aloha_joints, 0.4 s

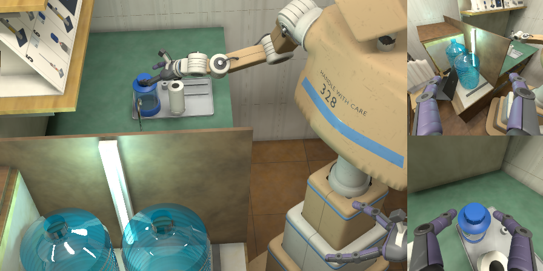R joints -22 29 24 96 20 -47 131, 287 -724 187, 40 -76 -52, -89 -46 0, 69, tips 0 -43 146, 0 43 146. L joints 7 67 26 131 -66 27 170, 337 250 477, 38 -83 -41, -91 -42 1, 126, tips 0 75 146, 0 -74 147. Torso joints 664. Base. Camera 897 595 1463, -35 -56 -75, -83 56 -3
[0.125, 1.169, 0.447, 2.288, -1.150, 0.480, 2.963, 1.00, 0.000, 0.075, 0.146, 0.000, -0.074, 0.147, -0.380, 0.510, 0.416, 1.677, 0.345, -0.821, 2.282, 0.55, 0.000, -0.043, 0.146, 0.000, 0.043, 0.146, 0.664, 0.000, 0.000, 0.000]

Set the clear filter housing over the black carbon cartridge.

[0.124, 1.168, 0.449, 2.289, -1.151, 0.480, 2.964, 1.00, 0.000, 0.075, 0.146, 0.000, -0.074, 0.147, -0.304, 0.512, 0.397, 1.507, 0.313, -0.710, 2.301, 0.55, 0.000, -0.044, 0.146, 0.000, 0.042, 0.146, 0.664, 0.000, 0.000, 0.000]
